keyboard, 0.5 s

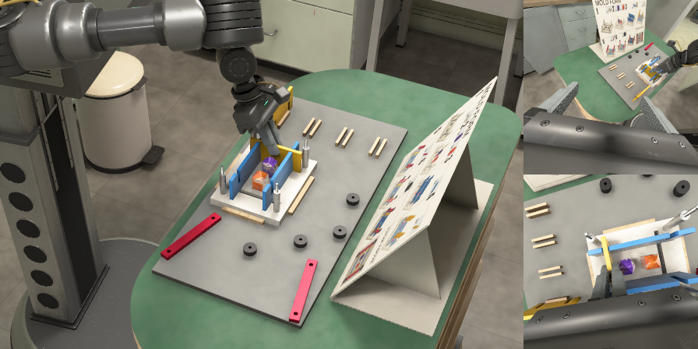R 20 1171 1329, 36 92 -17, -43 0 -91, 6. L 172 951 1704, 22 59 -78, -96 0 -28, 110. Base. Camera 1246, 0 68 73, 100 1 0

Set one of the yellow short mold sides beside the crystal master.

R> r1 z15
